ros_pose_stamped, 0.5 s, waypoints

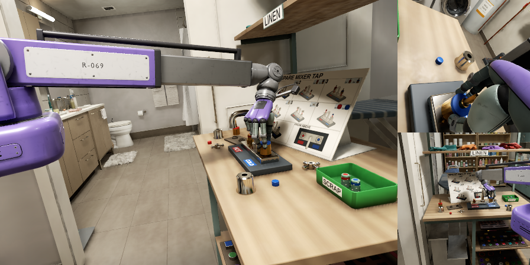R 688 -119 80, -1 0 -100, -92 -39 1, 30, tips 16 24 122, 25 69 123, 6 69 122, -8 28 65, -17 31 55. Base. Camera 180 -667 304, 45 87 -22, 87 -48 -13
pose: {position: {x: 0.6879, y: -0.1187, z: 0.0797}, orientation: {x: 0.835, y: -0.550, z: -0.003, w: 0.003}}
gripper: {position: 0.0300}
thumb: {thumb_x: 0.0161, thumb_y: 0.0241, thumb_z: 0.1222}
index: {index_x: 0.0247, index_y: 0.0690, index_z: 0.1230}
middle: {middle_x: 0.0057, middle_y: 0.0690, middle_z: 0.1224}
ring: {ring_x: -0.0083, ring_y: 0.0284, ring_z: 0.0651}
little: {little_x: -0.0169, little_y: 0.0309, little_z: 0.0553}
base: {forward: 0.0000, left: 0.0000, turn_left: 0.000}

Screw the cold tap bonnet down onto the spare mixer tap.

pose: {position: {x: 0.6876, y: -0.1190, z: 0.0798}, orientation: {x: 0.822, y: -0.570, z: -0.007, w: 0.003}}
gripper: {position: 0.0458}
thumb: {thumb_x: 0.0161, thumb_y: 0.0160, thumb_z: 0.1222}
index: {index_x: 0.0237, index_y: 0.0789, index_z: 0.1230}
middle: {middle_x: 0.0057, middle_y: 0.0781, middle_z: 0.1228}
ring: {ring_x: -0.0082, ring_y: 0.0284, ring_z: 0.0698}
little: {little_x: -0.0171, little_y: 0.0309, little_z: 0.0638}
base: {forward: 0.0000, left: -0.0001, turn_left: 0.000}
